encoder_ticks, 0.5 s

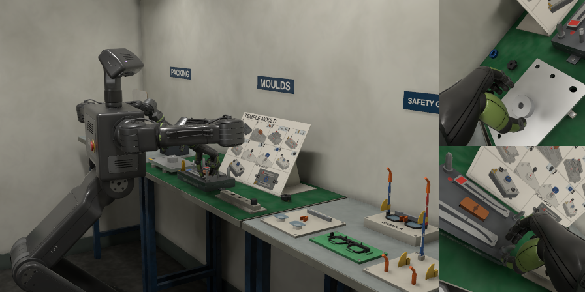R joints 94 30 -95 137 53 -91 100, 366 -46 70, 1 0 -100, 99 13 1, 27, tips 15 26 124, 24 68 125, 6 67 125, -10 41 63, -22 39 56. L joints 102 99 -97 135 75 -63 29, 357 352 89, -1 0 -100, -99 17 1, 64, tips 15 -8 124, 21 -86 125, 4 -87 125, -12 -87 122, -28 -89 109. Torso joints 311. Base. Camera -385 -1927 600, 38 90 -20, 92 -39 -1
3120,2393,965,3603,2650,1008,3183,27,15,26,124,24,68,125,6,67,125,-10,41,63,-22,39,56,3210,3179,947,3582,2903,1336,2384,64,15,-8,124,21,-86,125,4,-87,125,-12,-87,122,-28,-89,109,311,0,0,2048

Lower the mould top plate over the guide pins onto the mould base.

3167,2552,1000,3638,2718,1061,3067,30,15,25,124,24,69,125,7,69,125,-10,40,66,-21,39,59,3158,3191,891,3582,2819,1420,2408,51,15,-17,124,21,-77,125,4,-78,125,-12,-78,122,-28,-82,109,311,0,0,2048
